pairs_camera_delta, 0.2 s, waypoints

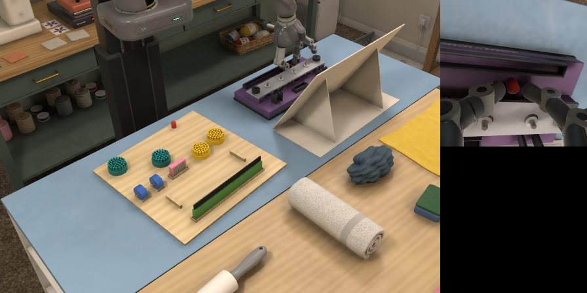R 249 -297 1725, 17 67 73, 66 -62 42, 20, tips 0 -22 175, 30 102 172, 0 21 177, -30 103 172. Base. Camera 1808, -4 -77 -64

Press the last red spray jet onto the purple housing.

position x=+0 y=+1 z=+1 rotation rx=+0.1 ry=+0.1 rz=-0.1 grip=+5 thumb thumb_x=+0 thumb_y=-3 thumb_z=+0 index index_x=+0 index_y=+16 index_z=-10 middle middle_x=+0 middle_y=+2 middle_z=+0 ring ring_x=+0 ring_y=+16 ring_z=-11 | base forward=+1 left=+0 turn_left=+0.0
